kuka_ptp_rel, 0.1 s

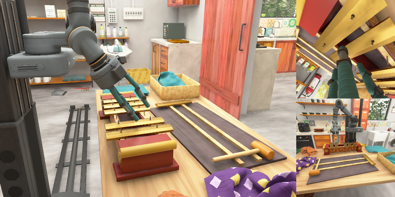R joints 0 85 41 130 65 41 -82, 409 -263 145, 56 7 -83, -83 -6 -56, 60. Torso joints 844. Base. Camera 326 -1002 440, 15 94 -32, 99 -16 0

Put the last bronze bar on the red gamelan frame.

PTP_REL {A1 -2.01, A2 0.30, A3 -1.50, A4 1.28, A5 1.34, A6 -0.31, A7 0.60}
